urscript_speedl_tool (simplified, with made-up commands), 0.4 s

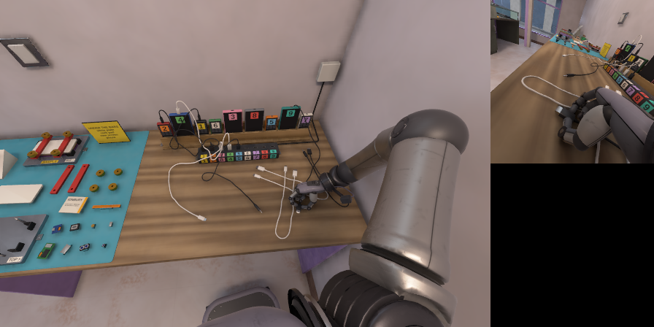R 180 634 289, -24 87 -44, -93 -8 35, 4, tips 15 27 90, 16 50 92, 6 36 59, -8 34 54. Base. Head -15 53. Camera 1482, 0 80 60, 100 0 0

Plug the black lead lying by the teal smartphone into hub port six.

speedl(in_tool([0.030, 0.005, -0.052, 0.00, 0.00, 0.00]), a=5)
rq_move(255)
set_thumb([-0.002, -0.017, 0.013])
set_index([-0.003, 0.017, 0.015])
set_middle([0.000, 0.000, -0.008])
set_ring([0.000, 0.000, -0.004])
set_base([0.000, 0.000, 0.000])
set_head([0.00, 0.00])
